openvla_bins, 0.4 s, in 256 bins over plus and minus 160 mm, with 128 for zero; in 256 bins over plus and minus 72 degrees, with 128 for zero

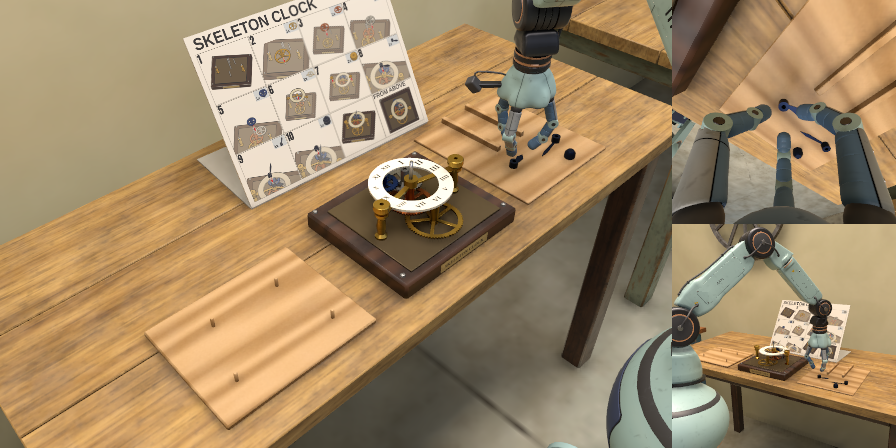R 322 -146 1208, 3 75 66, 54 -57 62, 35, tips 0 -25 147, 22 12 147, -22 13 147. Base. Camera 758, -3 -75 -66

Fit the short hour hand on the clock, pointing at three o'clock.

129 147 145 128 128 128 62 128 128 128 128 128 128 128 128 128 128 128 128
